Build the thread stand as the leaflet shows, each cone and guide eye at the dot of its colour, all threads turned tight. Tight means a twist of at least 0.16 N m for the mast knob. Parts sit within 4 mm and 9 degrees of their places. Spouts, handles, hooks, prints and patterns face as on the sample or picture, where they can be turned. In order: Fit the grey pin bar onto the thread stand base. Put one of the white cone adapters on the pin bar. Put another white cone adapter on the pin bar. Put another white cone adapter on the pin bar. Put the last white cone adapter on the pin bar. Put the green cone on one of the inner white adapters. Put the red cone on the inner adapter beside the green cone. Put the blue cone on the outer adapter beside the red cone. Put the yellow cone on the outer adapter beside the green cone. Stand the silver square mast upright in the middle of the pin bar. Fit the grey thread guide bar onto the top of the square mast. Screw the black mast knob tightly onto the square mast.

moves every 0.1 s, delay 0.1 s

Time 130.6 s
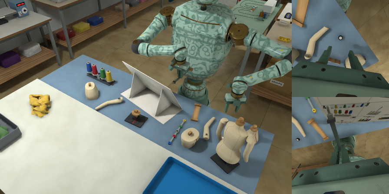C541 R558722551512598517419500559008e492681575 L634754504500600501600500499054e698660507

B499450477
B499445474
B499441472
B499438472
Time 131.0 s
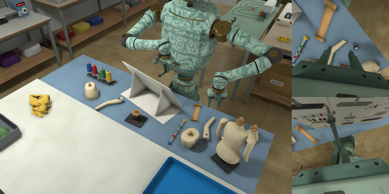C541 R535722568513598516424500565008e472681595 L609753515500600501600500492054e674660513

B499436471
B499437471
B499439472
B499442474
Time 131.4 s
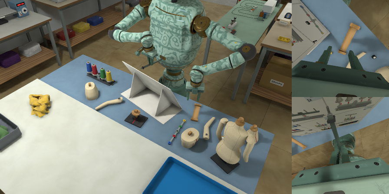C541 R510722591515598514430500571008e450681623 L578753532500600501599500483054e643660523

B499447476
B499453478
B500460481
B500467485
